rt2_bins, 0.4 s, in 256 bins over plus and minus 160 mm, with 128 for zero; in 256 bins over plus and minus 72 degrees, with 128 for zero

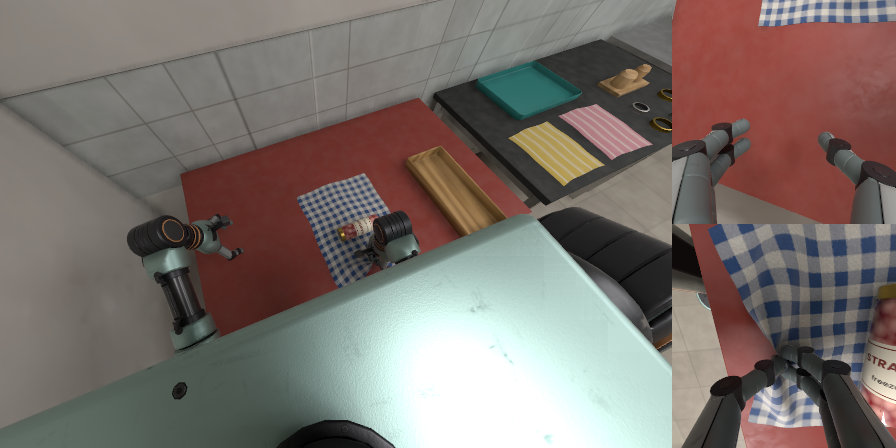R 277 -231 36, 2 0 -100, 100 2 2, 0, tips 0 -7 145, 12 5 147, -12 3 147. L 475 163 127, 30 -29 -91, -95 -17 -26, 74, tips 0 46 146, 12 -45 147, -12 -45 147. Base. Camera 111 -24 743, 42 -17 -89, -38 -93 0

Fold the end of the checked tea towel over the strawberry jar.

0 156 129 172 128 117 128 254 128 128 128 128 128 128 128 128 128 128 128 128 128 128 128 104 128 128 128 128 128 128 128 128 128 128 128 128
